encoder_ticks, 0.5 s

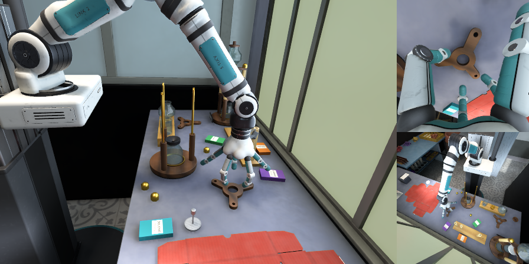R joints 15 52 92 0 37 93, 615 -148 73, 0 0 -100, -30 -95 0, 85, tips 0 -51 146, 113 -37 129, 30 41 146, -30 41 146, -111 -36 130. Torso joints 732. Base. Camera 349 -737 531, 20 88 -43, 98 -20 4
2218,2637,3092,2045,2465,3103,85,0,-51,146,113,-37,129,30,41,146,-30,41,146,-111,-36,130,732,0,0,2048

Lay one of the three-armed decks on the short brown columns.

2219,2683,3073,2049,2435,3099,86,0,-51,146,114,-36,128,29,41,146,-30,41,146,-114,-37,128,732,0,0,2048
